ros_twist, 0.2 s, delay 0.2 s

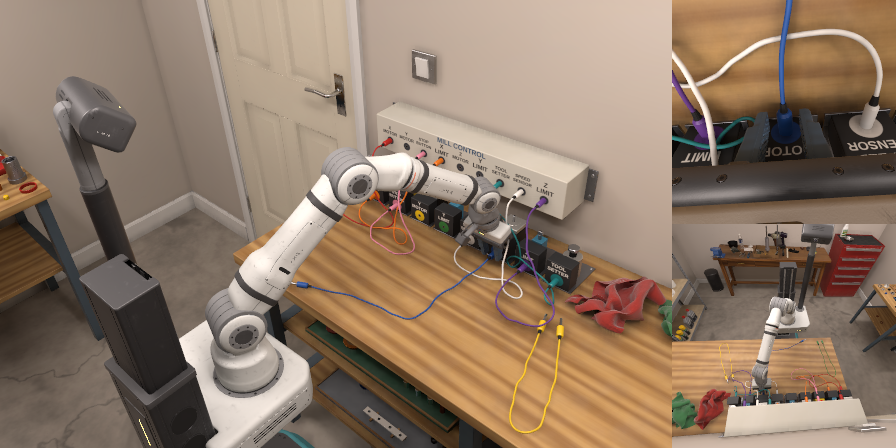R 711 -232 39, 28 0 -96, 3 100 0, 30. Base. Camera -434 -910 1110, 54 60 -59, 69 -71 -9

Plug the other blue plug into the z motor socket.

twist: {linear: {x: -0.023, y: -0.002, z: 0.235}, angular: {x: 0.00, y: 0.00, z: 0.00}}
gripper: {position: 0.030}
cmd_vel: {linear: {x: 0.000, y: 0.000}, angular: {z: 0.00}}
